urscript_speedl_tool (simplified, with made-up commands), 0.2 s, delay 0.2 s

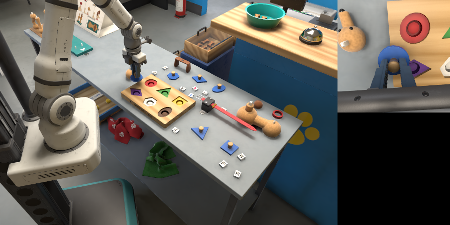R -155 725 991, 0 100 0, 73 1 -68, 19. Base. Camera 814, 0 70 71, 100 0 0

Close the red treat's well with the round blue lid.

speedl(in_tool([0.066, 0.068, 0.038, 0.00, 0.00, 0.00]), a=5)
rq_move(228)
set_base([0.000, 0.000, 0.00])
